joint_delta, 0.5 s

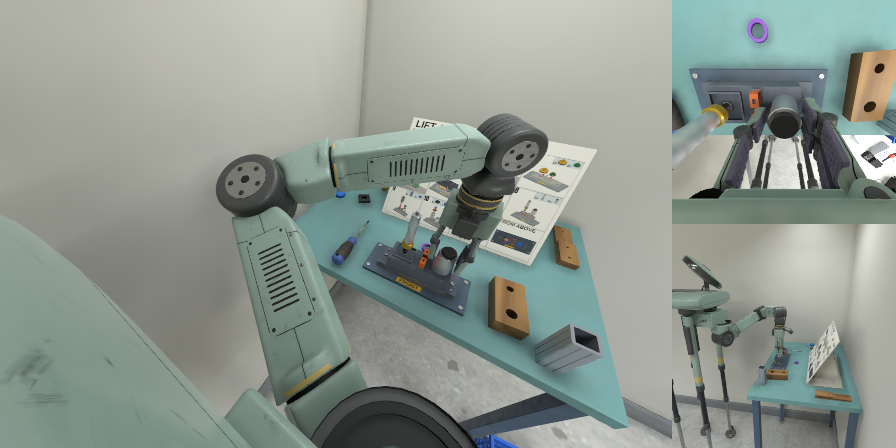R joints -65 107 70 119 66 99 -59, 612 9 107, 0 0 -100, 1 -100 0, 45. Torso joints 601. Base. Camera 226 45 486, 62 40 -68, 54 -84 0

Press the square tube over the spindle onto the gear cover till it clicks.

R525553450449437539486509 B500500500
